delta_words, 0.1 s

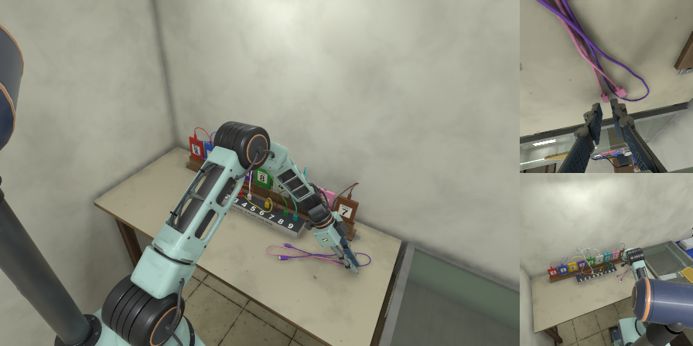R 326 828 581, 58 76 -29, 44 0 90, 19. Base. Camera 865, 2 62 78, 100 -3 0

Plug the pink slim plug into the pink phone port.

R right 6 down 8 near 3 tipaway 1 tipleft 2 B500500500
